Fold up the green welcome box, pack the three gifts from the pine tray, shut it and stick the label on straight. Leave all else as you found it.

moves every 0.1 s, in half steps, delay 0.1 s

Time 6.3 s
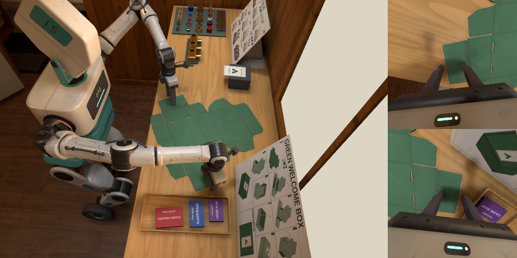C555 R523756365497600507536507407059e450686355 L478756478503600493537492407060e441670547

L500516500499500502500
hold
hold
R497508505 L503508495
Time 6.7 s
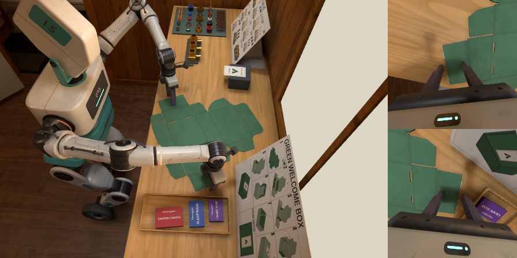C555 R523756365498600506536506407059e450686355 L478757478503600494537493407060e442670546

R495502511 L504502488
R494502517e497500492 L506500483
R492502520e499500493 L507500481
R494502512e499500493 L505500487
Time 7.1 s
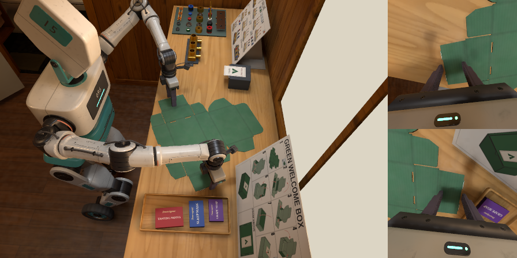C555 R522756367498600506536507407061e449685354 L479757476502600494537493407061e443670545

R495502509 L505500496
R485502508502504501500 L512500506498506499500
R472500510504512502500 L524500519498512499500
R456500516504520502500 L535500532498520499500
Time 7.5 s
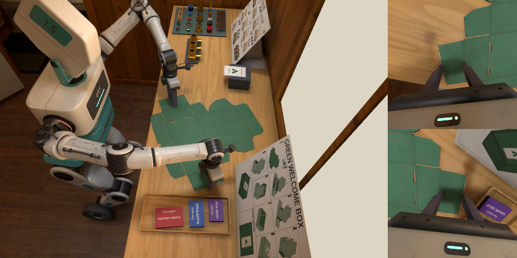C555 R520756367498600506534506406061e448684351 L480757476502600494534493406061e444670544

R444500521504524502500 L543500538498526499500
R438500524504526502500 L550500539498526499500
R440500525503526504500 L551500535496526498500
R438502529503526504500e469482464 L551500533497528496500
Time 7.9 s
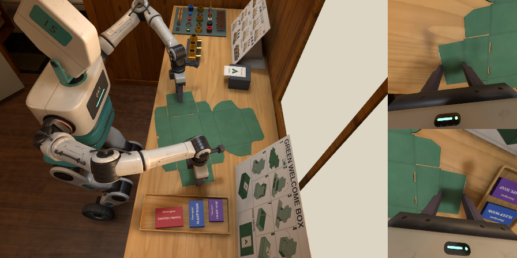C555 R509756370500600507516506402061e441677340 L489756485500600493517493402061e443674547

R441500532504526502500e471488465 L547500531499526497500
R450500528504522502500 L540500523498522499500
R463500524504516502500 L531500514498516499500
R478500516 L519500507498510499500
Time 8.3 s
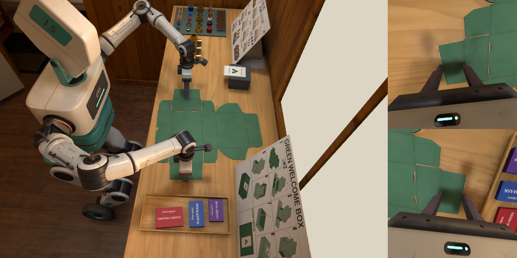C555 R498756375501600506501506400061e434673334 L497756491499600493501493400061e445677547

hold
hold
hold
R499496497 L502494505
R497490492502502501500 L499488511
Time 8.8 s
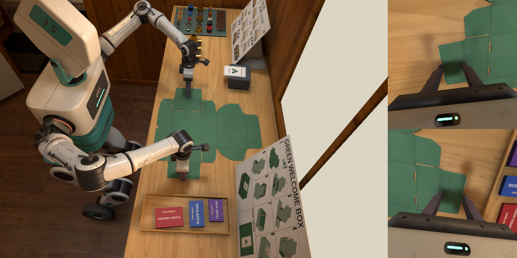C555 R496756376501600507497507400061e433672333 L499756492499600493497493400061e445677547

R487478500 L485478499
R470474518 L469474482
R458480533 L457480471
R450492540 L449492465e487482503
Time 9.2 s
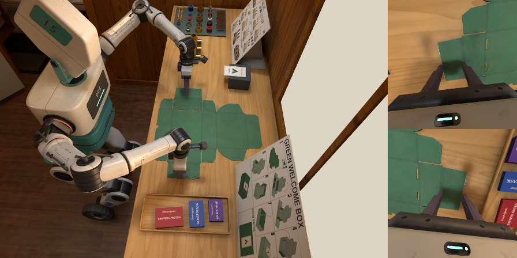C555 R492753377501600508496508400060e431670331 L496753491500600492497492400060e443676549

R448498541 L446500461
R448500541 L444500460
R449500543 L446500461
R449504543 L447504464
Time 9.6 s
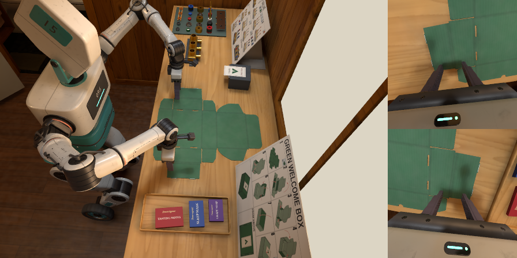C555 R481751386501600507496508400060e428667330 L484752483500600492497492400060e441673549

R456514538e500488509 L452514466
R464524531e503492511 L461524471
R480524521 L477524479
R494516512 L494516486
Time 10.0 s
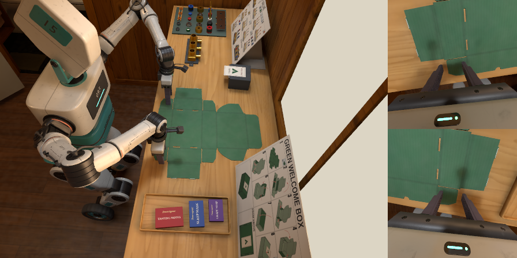C555 R471754394501600507496507400060e428664332 L474754476500600493497493400060e442671547

R500508513 L500508487
R501504516 L499502484
R501502512
R501498507 L501498494
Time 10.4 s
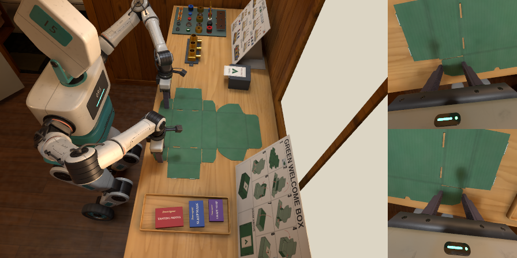C555 R471756397500600507496507400061e430664334 L473756473500600493497493400062e444671544

R500486509 L500486491
R501470512 L501468489
R501456521 L499454479
R502450530 L499452470
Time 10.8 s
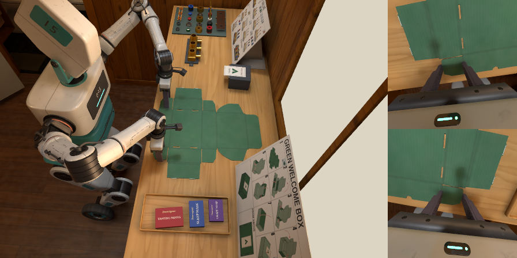C555 R471754398500600506496506400062e429663335 L473753472499600494497494400062e444670544

R503454542 L499454459
R504460549507498499493 L500460453494500499492e505474473
R505470556518498500500 L499470445482500500500
R505480561530500499487 L500480444472500501500
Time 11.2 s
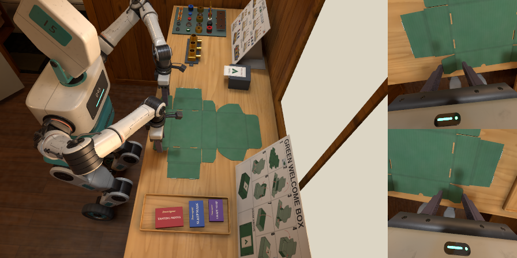C555 R471743404500600506496506400061e429659339 L473743466500600494497494400062e445664539

R505498565537500499500 L500494462479500502500
R503516564540500500491 L501506485
R503536555540500500500e506548467
R503550547537500499496 L501512494496500500494
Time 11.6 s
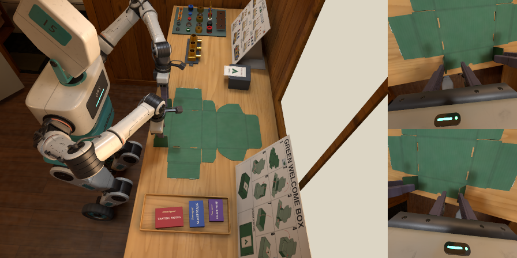C555 R471739418501596529496529404039e430663336 L473738459500598482497482402055e444665539

R503554538532500499500 L500514473482500500500
R502554526523500498500 L500518453468500501492
R502536514514500498500 L500536448463500501500
R502512505 L499548454465500502496
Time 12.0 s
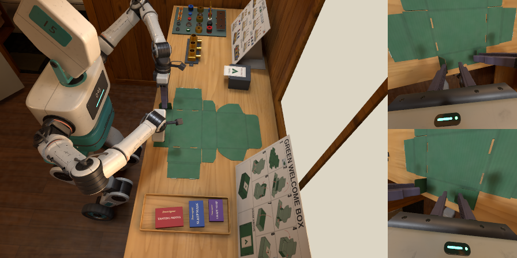C555 R471749425501588548497548412035e432674330 L472739454500597474497474403040e445668542

L499554463468500501500
L502554474476500499500e503542520
L500536487487500500500e503522508
L500512496
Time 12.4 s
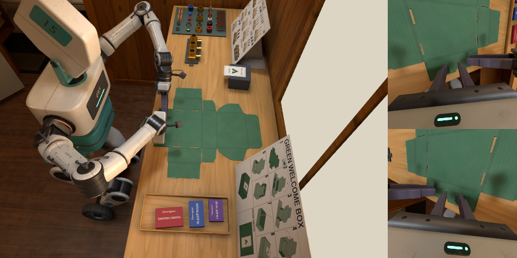C555 R472751426502586552497552414034e432675329 L472749445498588452497452412035e446679547

hold
R499502502 L499502497
R501478503 L501478498
R502450501 L503450499
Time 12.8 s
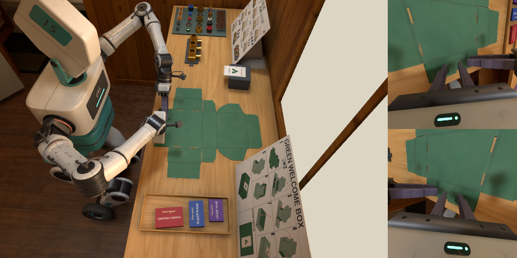C555 R471751426502586551497551414035e432675329 L472751444498586449497449414035e446680547

R512434490496500500500 L511434510503500499500
R524440476493500501503 L525440522507500499503
R547460457486500502500 L550460542515500501500
R565480435479500501507 L570480561522500500507
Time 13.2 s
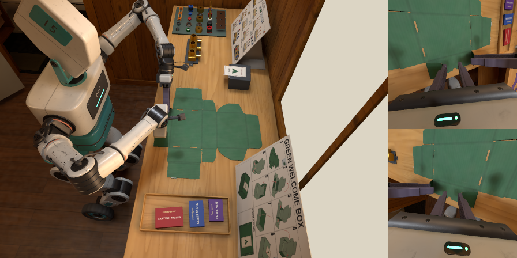C555 R475738422502588548497548412035e430671330 L476738447499588452497452412035e444676547

R566494419477498502500 L572494575523500498500e506484485
R557506410475500501507 L563506584523500498512
R544518406475500501500 L550518591525500499500
R532528402475500501506e497496501 L540528597525500499506
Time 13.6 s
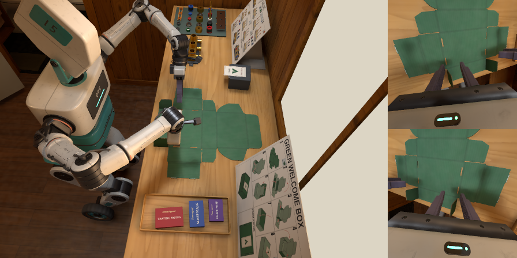C555 R489737404501595532497532405049e432670333 L491737464499595468497468405048e445673545

R524534400476500499500 L530534599523500498500
R519534402476500499505 L524536598523500498505
R515538409479500501500 L521538590521500498500e492504512
R515542422482500500500 L520540575519500498500
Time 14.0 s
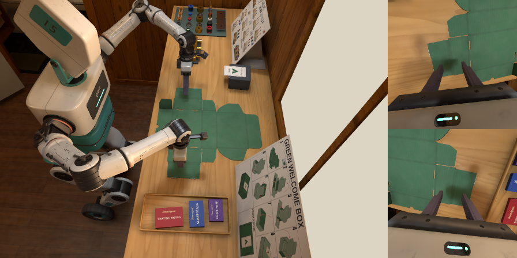C555 R494745383500599515497515401060e431670332 L497745486499599485497485401059e444675548

R509548453488500501500 L514546548512500499500
R504550479 L507552522
R501534494 L502534505503500499500
R500510500498500499500
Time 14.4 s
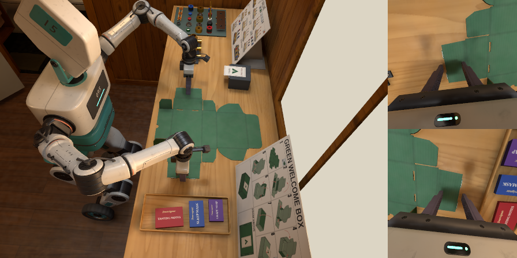C555 R496755374499600509497509400060e432674330 L500755495499600491497491400059e444678549

L498500499
hold
hold
R500500500
R501504503 L501502498
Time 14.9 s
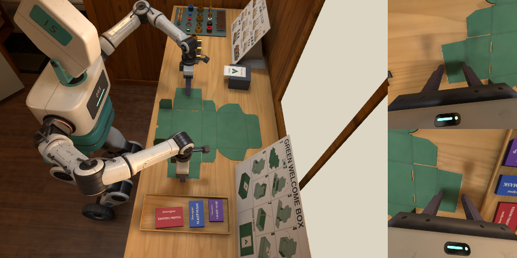C555 R496755374500600508497508400060e432674330 L500755495500600492497492400059e444678549

R501510507 L500508496
R501510512 L500510491
R501504516 L500506487
R500502518 L500502487
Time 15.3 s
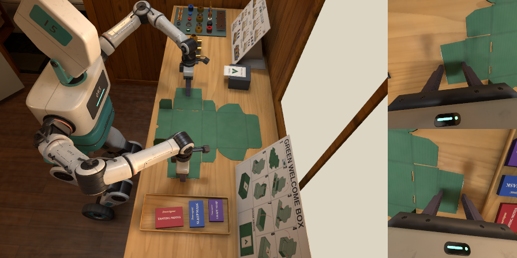C555 R496756375500600508497508400060e433675331 L500756494500600492497492400059e444679549

hold
R499494506 L499492493
R500478509 L500478491
R501460516 L498462486
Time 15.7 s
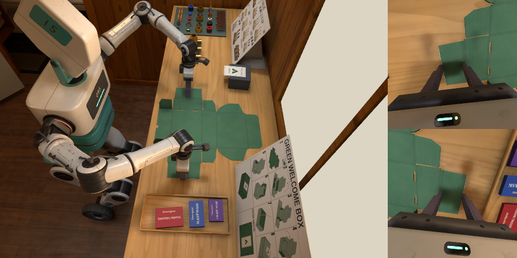C555 R496756376500600507497507400061e434674332 L500756492500600493497493400060e445678548

R501452525503500499500 L498450477
R501450537e501474521 L499448463
R501454546 L499454454
R500464556509500500500 L499464445491500500500e507480477
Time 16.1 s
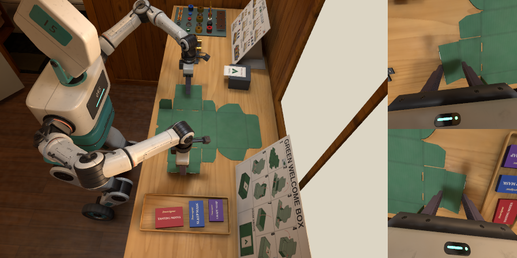C555 R496747379500600506496506400062e433670335 L499746489500600494497494400062e445675545

R501474564521500499500 L499474436479500501500e503492490
R503488573530500499500 L499484445477502502500
R502506580530498499500 L499500470
R503530578527498500500
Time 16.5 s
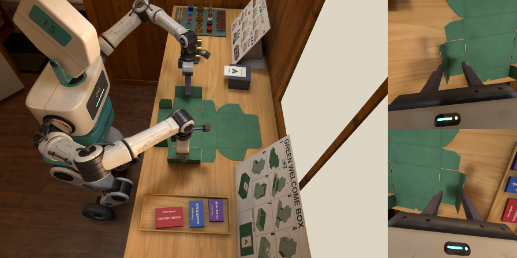C555 R496738392501599517496517401060e434668337 L499739479500599485497485401060e446672542

R502550566521500502500
R502566548517500502500 L501510480493500501500
R503566538513500500500 L500512453484500501500
R502552521 L499524436477500502500
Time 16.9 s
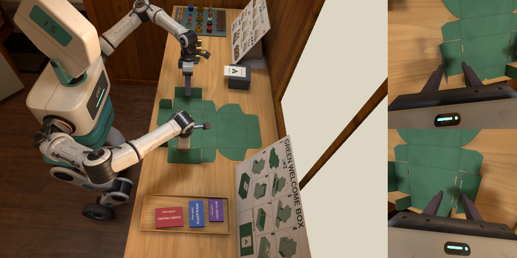C555 R497746406501595531497531405060e438675338 L499738476500598482497482402059e447672542

R502526510 L499542436479500502500
R500508504 L500556453484500501500
L500560462487500500500
L499544475491500500500
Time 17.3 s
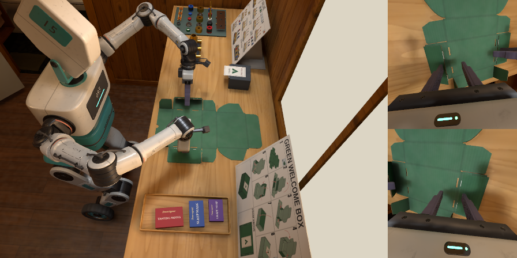C555 R497752409501594533497533406060e439677338 L498745464499595470497470405059e450677540

L499522488
R500490500500500500500e496486503 L501490498500500500500
R501462494496500500500 L501458507507500499500
R500436482491500500504 L500438522512500499507
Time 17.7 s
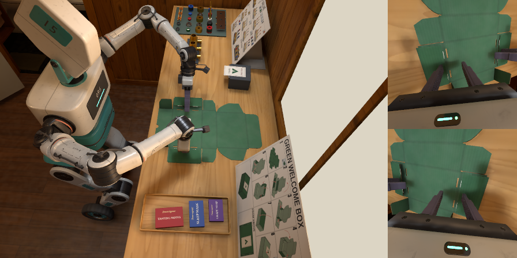C555 R497752409501595532497532405060e439676339 L498750461499594467497467406059e451679540

R500430466488500501500 L500438538513500500500e487462495
R497440449486500502514 L502450557516500499516
R498454429484500501500 L503466573519500498500
R498488429484500501500 L503496569518500500500
